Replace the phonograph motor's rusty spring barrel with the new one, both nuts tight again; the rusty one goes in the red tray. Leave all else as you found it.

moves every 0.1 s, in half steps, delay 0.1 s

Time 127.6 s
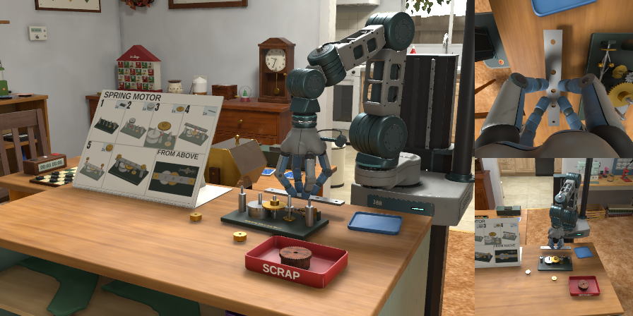C513 R538589564500600500402500480031t500474656i524500656m500524656r474500656e595497600

R445444424t500513494i480500489m500480489r522500489
R441460417i478500489m500478489r523500488
R446478422
R455492435t500515493i476500487m500476487r525500487
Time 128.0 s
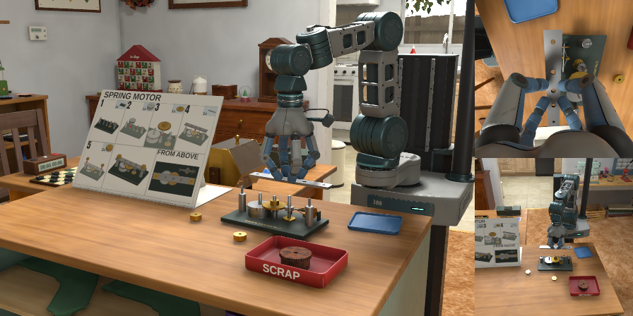C513 R528577549500600501402500480031t500474656i524500656m500524656r474500656e585497592

R467502454i475500486m500475486r526500486
R481512475t500516492i474500485m500474485r527500485
R492516490
Rt500518491i472500484m500472484r529500483
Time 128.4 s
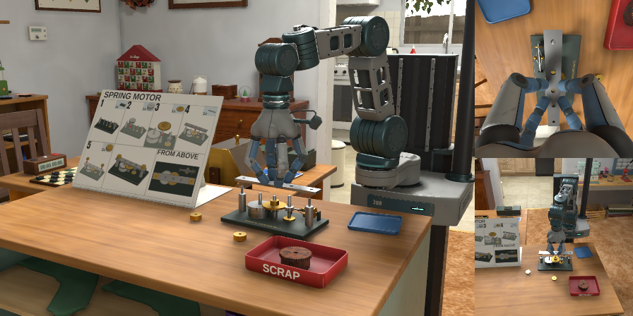C513 R521577539500600501402500480031t500474656i524500656m500524656r474500656e576500584

Ri471500483m500471483r530500483
Rt500519490i470500482m500470482r531500482
R500500500500502500500t500520490i469500481m500469481r532500481
Rt500521489i468500480m500468480r533500480
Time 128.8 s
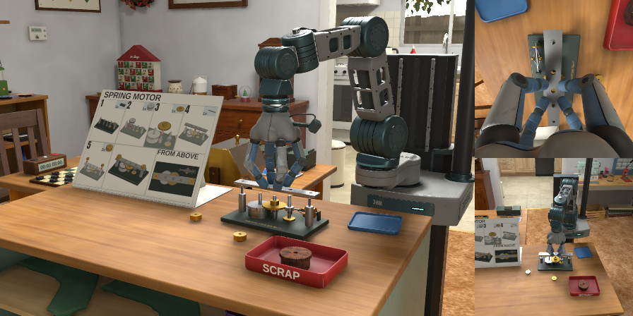C513 R521578539500600500402500480031t500474656i524500656m500524656r474500656e576500584

hold
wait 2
R500502500
R500506500
R500508500
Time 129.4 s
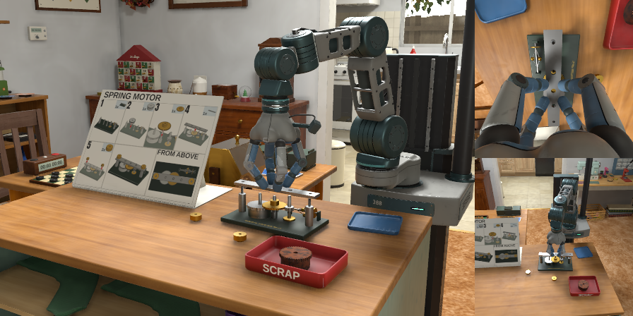C513 R521579538500600500402500481031t500474656i524500656m500524656r475500656e575500583

R500508500
R500510502
R500510500
R500508500
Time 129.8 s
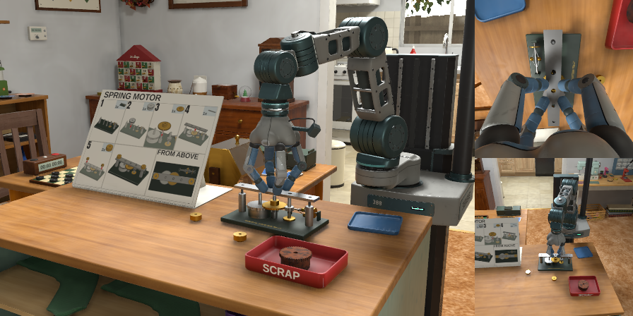C513 R520581539500600500402500481031t500474656i524500656m500524656r475500656e575500583

R500508500
R500510500
R500508500
R500504500
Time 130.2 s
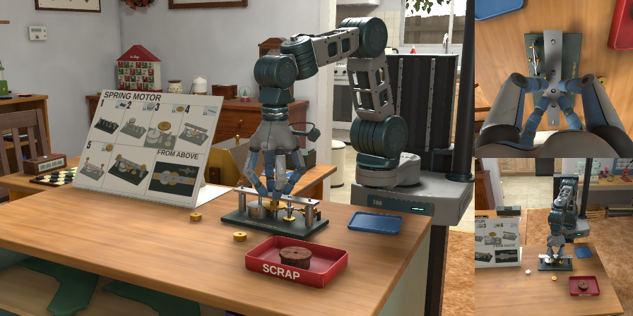C513 R520583538500600500402500481031t500474656i524500656m500524656r475500656e575501583

hold
hold
R502500500t500520490i469500481m500469481
Rt500514493i477500487m500477487r524500487
Rt500502499i496500497m500495497r506500497
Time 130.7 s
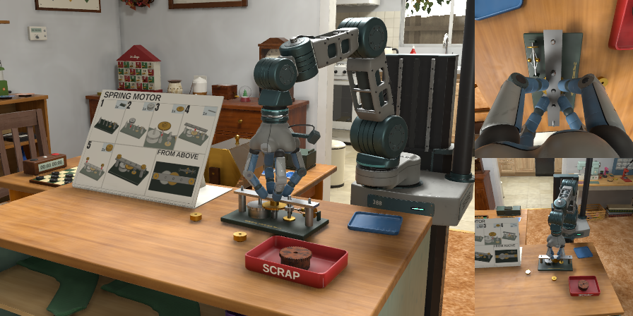C513 R520584538500600500402500481031t500474656i524500656m500524656r475500656e574501583

R500498500t500493501i509500501m500509501r493500500
Rt500491502i512500502m500511502r490500501
Rt500491502i512500502m500512502r489500502
Rt500496501i506500501m500506501r495500501
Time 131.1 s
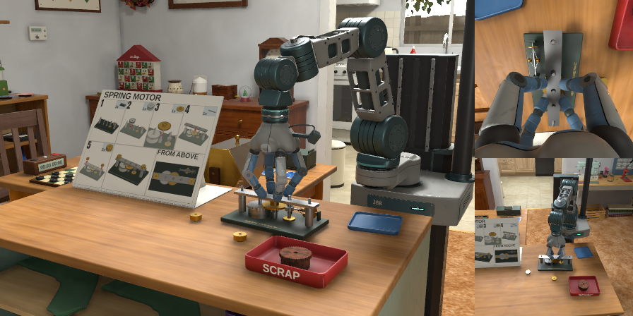C513 R520584538500600500402500481041t500469657i529500656m500529656r470500656e574501583

Rt500499500m500502500
hold
Ri499500500
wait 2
R500484500500498500500
R496470501500490500500t500505500i495500500m500495500r505500500
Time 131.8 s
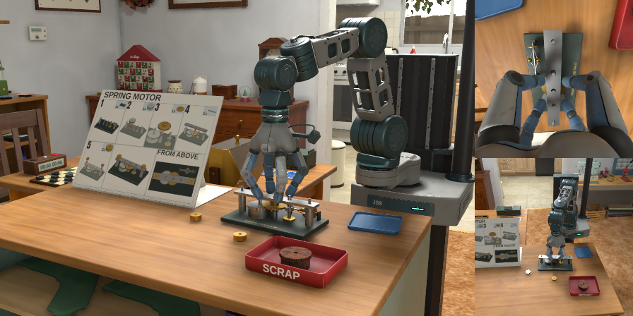C513 R520584539500600500402500481051t500465658i534500657m500535657r465500657e574501583

R479466503500466500500
R457472507500440500500
R437482508500420500500t500506498i491500497m500491497r509500497
R426488510500408500500t500501500i499500500m500499500r501500500
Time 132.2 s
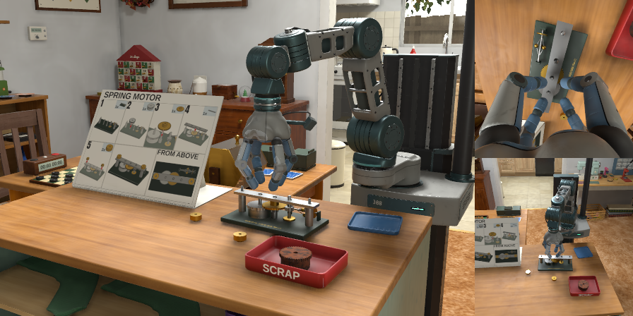C513 R514577539500600500412500452041t500470657i530500657m500530657r470500657e572501584

R422494511500402500500
R419498512500402500500
R420502510500404500500i502500501
R420506510500404500500
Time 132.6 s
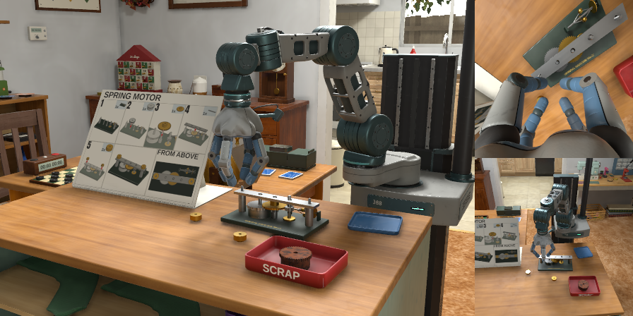C513 R498576542500600500464500407039t500471657i528500657m500529657r471500657e558505584

R422510511500402500500
R424516511498402502500
R432526509498408502500
R443534508500418502500
